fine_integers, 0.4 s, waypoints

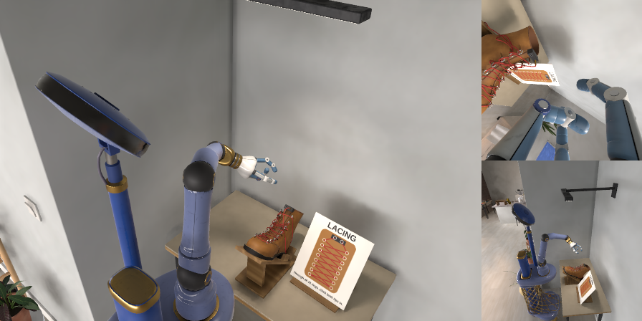R 532 31 1232, 56 -66 -51, 18 -50 85, 50, tips 0 28 102, 31 18 147, -31 18 147. Base. Camera -517 -618 2174, 65 50 -57, 62 -79 2
53182,3113,123214,20770,5489,5282,5028,0,2836,10164,3076,1753,14669,-3066,1817,14656,0,0,0

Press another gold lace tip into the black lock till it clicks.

50443,6224,118645,22538,2913,4084,4987,0,2836,10283,3072,1750,14673,-3016,1734,14573,-2,-1,2
